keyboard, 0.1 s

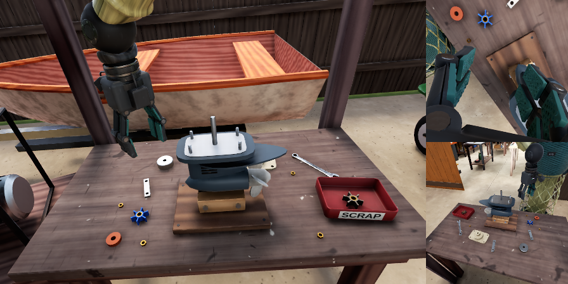R -178 285 444, 1 100 0, 71 0 71, 65. Base. Camera 553, -4 56 83, 100 7 0

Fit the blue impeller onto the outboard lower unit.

> a12 f20 s1 q1
